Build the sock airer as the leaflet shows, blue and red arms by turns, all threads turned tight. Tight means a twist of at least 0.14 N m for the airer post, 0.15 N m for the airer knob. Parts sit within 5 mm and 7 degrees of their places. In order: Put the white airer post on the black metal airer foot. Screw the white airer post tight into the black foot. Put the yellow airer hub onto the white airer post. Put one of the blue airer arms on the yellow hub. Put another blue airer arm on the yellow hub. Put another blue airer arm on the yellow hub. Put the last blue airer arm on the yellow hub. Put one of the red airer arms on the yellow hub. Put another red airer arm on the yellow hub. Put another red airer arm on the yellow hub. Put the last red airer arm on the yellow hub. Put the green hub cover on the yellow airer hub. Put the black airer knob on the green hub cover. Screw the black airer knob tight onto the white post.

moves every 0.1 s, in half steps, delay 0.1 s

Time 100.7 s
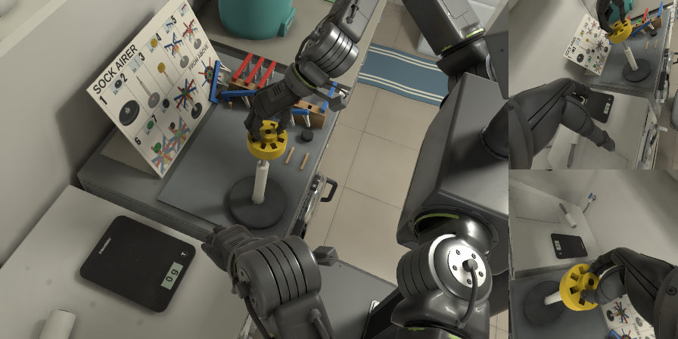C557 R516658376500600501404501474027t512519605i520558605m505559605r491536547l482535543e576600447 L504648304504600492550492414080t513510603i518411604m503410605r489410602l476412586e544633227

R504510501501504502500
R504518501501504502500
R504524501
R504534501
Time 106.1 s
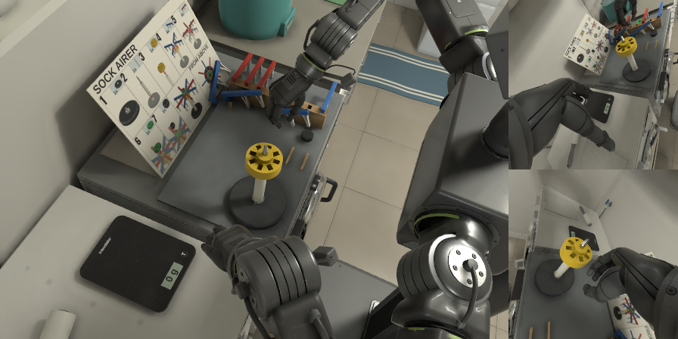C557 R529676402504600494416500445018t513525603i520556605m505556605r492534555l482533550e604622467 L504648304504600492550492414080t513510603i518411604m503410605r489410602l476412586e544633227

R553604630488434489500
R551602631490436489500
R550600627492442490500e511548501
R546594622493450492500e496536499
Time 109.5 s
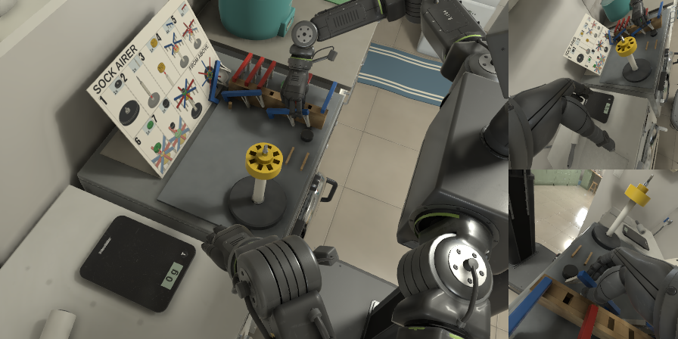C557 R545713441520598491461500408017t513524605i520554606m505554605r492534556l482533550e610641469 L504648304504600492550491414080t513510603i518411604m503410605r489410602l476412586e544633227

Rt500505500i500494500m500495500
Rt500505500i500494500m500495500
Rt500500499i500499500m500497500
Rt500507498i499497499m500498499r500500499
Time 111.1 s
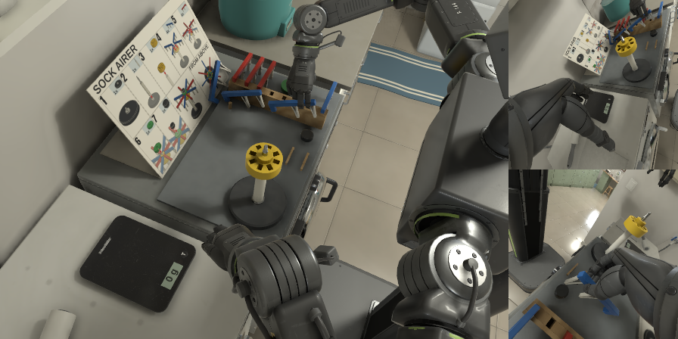C557 R545690427514599504482506402007t513529604i519549605m504549605r492534549l482534544e609630469 L504648304504600492550491414080t513510603i518411604m503410605r489410602l476412586e544634227

R501394369518436523500
R503398367514438525500r500501499l500501499e420436474
R504402366513440525500
R507414367507448523500
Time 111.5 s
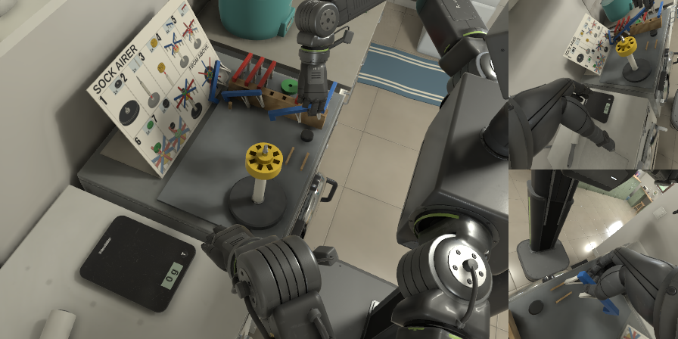C557 R545673407497599516515516402007t513529604i519549605m504549605r492535548l482534543e597620465 L504648304504600492550491414080t513510603i518411604m503410605r489410602l476412586e544633227

R510432377506458519500
R511472406502470512500
R508510441501482508500
R506524473
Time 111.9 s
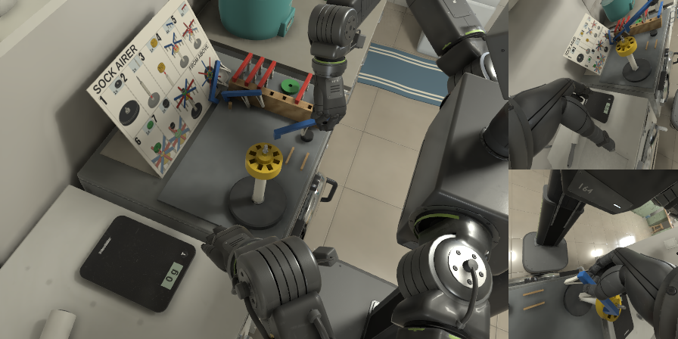C557 R546664388483597518535523409007t513529604i519549605m504549605r492535547l482535543e586614460 L504648304504600492550492414080t513510603i518411604m503410605r489410602l476412586e544633227

R505518490
hold
hold
hold
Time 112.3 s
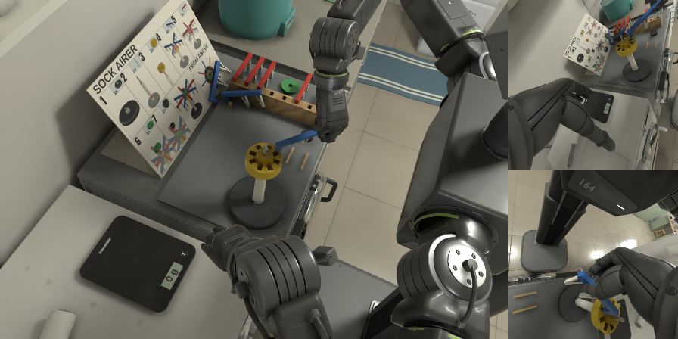C557 R546667386481597517537523410007t513529604i519549605m504549605r492535547l482535543e585615459 L504648304504600492550491414080t513510603i518411604m503410605r489410602l476412586e544633227

hold
Rr499501499l501499502
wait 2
Rl501499501
hold
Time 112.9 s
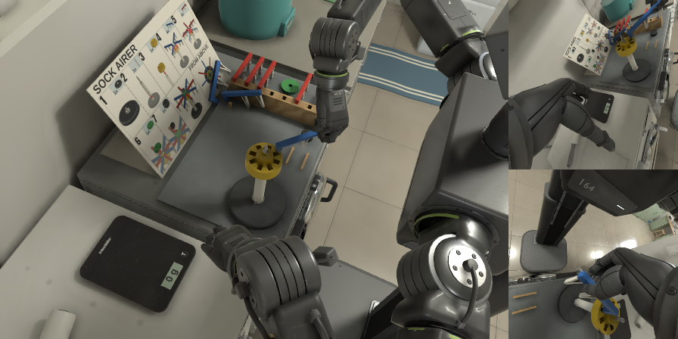C557 R546667386481597517537523410007t513529604i519549605m504549605r491536547l483533544e585615459 L504648304504600492550492414080t513510603i518411604m503410605r489410602l476412586e544633227

hold
R503500501
Re502494499
hold
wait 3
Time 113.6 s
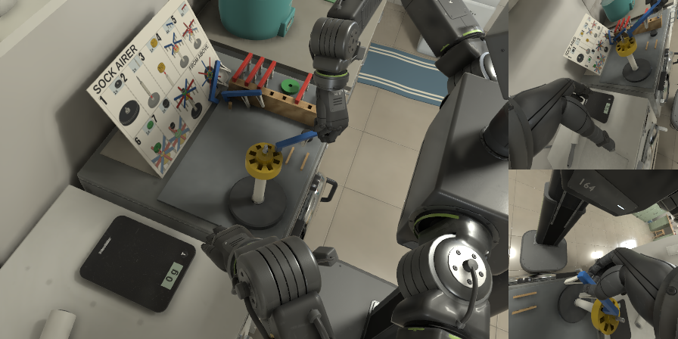C557 R546667386481597517536523410007t513529604i519549605m504549605r491536547l483533544e585614459 L504648304504600492550492414080t513510603i518411604m503410605r489410602l476412586e544633227

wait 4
R502504506496496501500
R499510509493492504500
R499514509
R500514506
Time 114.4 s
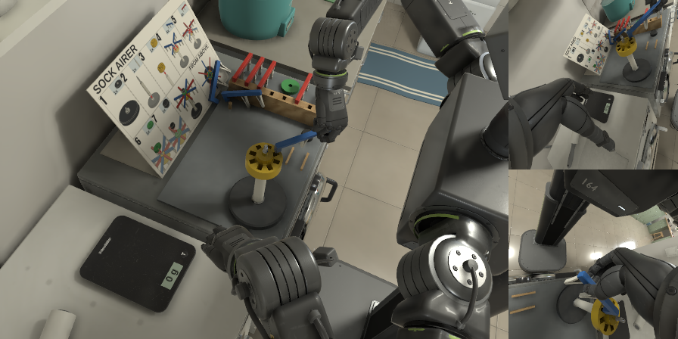C557 R546668387480597514539521410007t513529604i519549605m504549605r491536547l483533544e586616460 L504648304504600492550492414080t513510603i518411604m503410605r489410602l476412586e544633227

R501512504
R503508501
R503504497
R503502495
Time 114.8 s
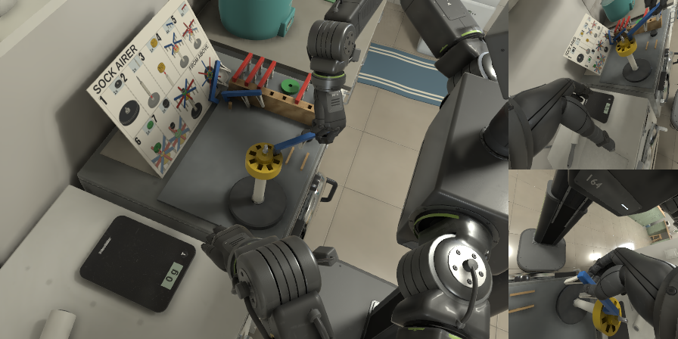C557 R546670387479597513539520410007t513529604i519549605m504549605r491536547l483533544e586617461 L504648304504600492550492414080t513510603i518411604m503410605r489410602l476412586e544633227

R503502495
R503502495498500501500
R503506501492500501500
R504510507485500501500
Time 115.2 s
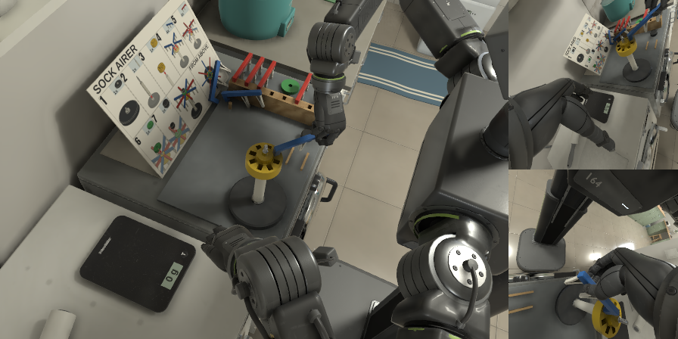C557 R546670386479597512539520410007t513529604i519549605m504549605r491536547l483533544e586618460 L504648304504600492550492414080t513510603i518411604m503410605r489410602l476412586e544633227

R504516513475498502500
R504522518469498502500
R504526518467500502500
R502528514471502501500
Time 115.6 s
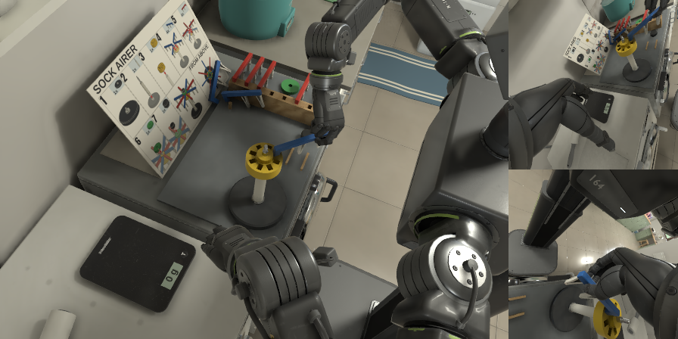C557 R546673388479598497540506408007t513529604i519549605m504549605r491536547l483533544e592625464 L504648304504600492550492414080t513510603i518411604m503410605r489410602l476412586e544633227

R504524507479502501500
R504518501490502501500
R504510499496502501500
hold
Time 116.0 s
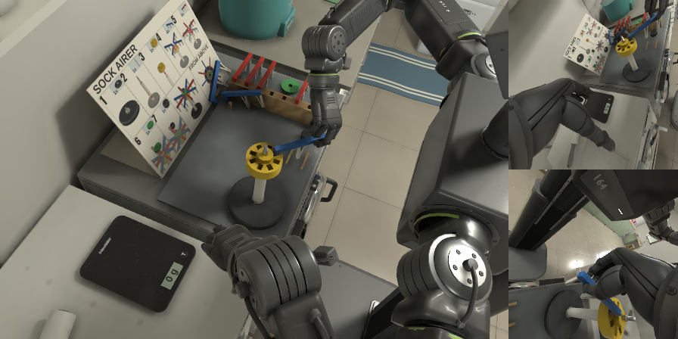C557 R546677389479597489539498408007t513529604i519549605m504549605r491536547l483533544e595630466 L504648304504600492550492414080t513510603i518411604m503410605r489410602l476412586e544633227

hold
hold
Rt501510497i499494498m500495498l500499501
Rt500504499i500498499m500498499
Rt500499500i500501500m500501500l500501500
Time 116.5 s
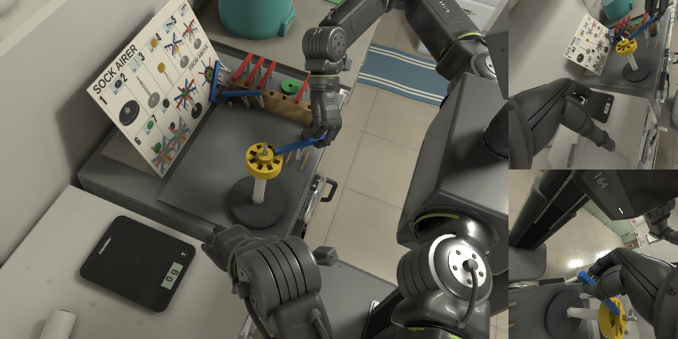C557 R546677388478597489538498408008t512528604i519549605m505549605r491536547l482532545e595630466 L504648304504600492550492414080t513510603i518411604m503410605r489410602l476412586e544633227

Rt500499500i500501500l500501499
Rt500499500i500502500m500502500
Rt500498500i500503500m500503500
Rt500495500i500506500m500506500r500500501l501500501
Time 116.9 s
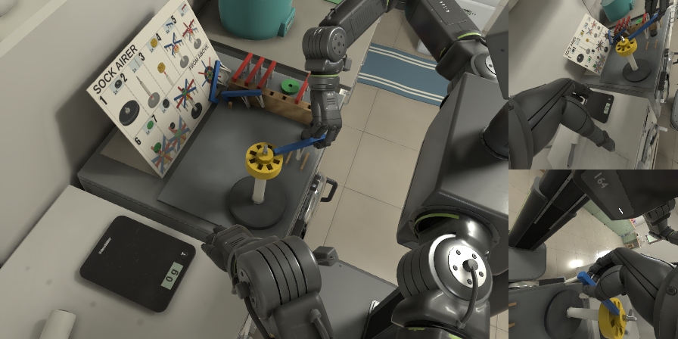C557 R546677388478597489538498408013t512526605i520551605m505552605r491536547l482533544e595630466 L504648304504600492550492414080t513510603i518411604m503410605r489410602l476412586e544633227

Rt500495500i500506500m500506500r500499504l501500503
Rr501497504l501499503
Rm501502500r500498505
Rr500500503l500500501
